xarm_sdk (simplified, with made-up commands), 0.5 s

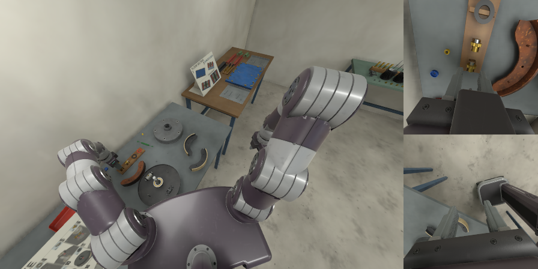R 262 -360 311, 0 0 -100, -100 8 0, 54. L 498 436 71, 0 0 -100, -71 -71 0, 33. Base. Camera 14 -18 913, 57 -15 -81, -25 -97 0
right.set_servo_cartesian([262.0, -359.6, 311.3, -180.0, -0.3, -94.4])
right.set_gripper_position(490)
left.set_servo_cartesian([497.6, 435.6, 71.2, -179.7, 0.0, -45.1])
left.set_gripper_position(301)
base.move(0.0, 0.0, 0.0)

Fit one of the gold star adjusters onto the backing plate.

right.set_servo_cartesian([262.4, -359.5, 311.3, -180.0, -0.2, -94.4])
left.set_servo_cartesian([501.5, 432.0, 33.9, -179.7, -0.4, -41.7])
base.move(0.1, -0.1, 0.0)
